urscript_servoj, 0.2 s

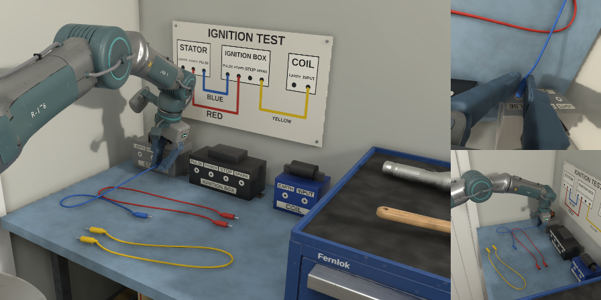R joints -19 71 44 17 63 8, 739 309 844, -3 27 -96, -5 96 27, 11. Torso joints 182. Base. Camera -113 -529 1351, 76 54 -36, 59 -81 3
servoj([-0.3262, 1.2347, 0.7646, 0.3010, 1.0960, 0.1433])
rq_move(225)
set_torso([0.182])
set_base([0.000, 0.000, 0.0000])

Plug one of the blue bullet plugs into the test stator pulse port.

servoj([-0.3240, 1.2520, 0.7222, 0.2999, 1.1078, 0.1413])
rq_move(254)
set_base([0.000, 0.000, -0.0001])
